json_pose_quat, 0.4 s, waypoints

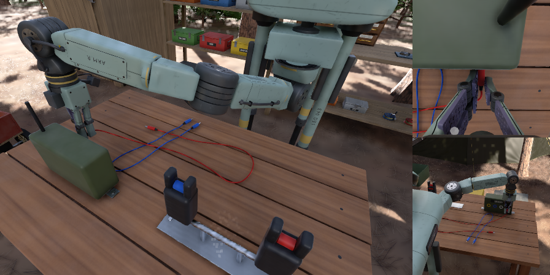R 615 -512 71, 3 0 -100, -13 -99 0, 10. Base. Camera 915 -39 434, -73 -26 -63, -36 93 4
{"arm": {"position": [0.615, -0.512, 0.071], "rotation": [0.001, 0.998, -0.064, 0.016], "gripper": 0.010}, "base": [0.000, 0.000, 0.000]}

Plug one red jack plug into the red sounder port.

{"arm": {"position": [0.625, -0.514, 0.071], "rotation": [0.002, 0.998, -0.064, 0.016], "gripper": 0.000}}
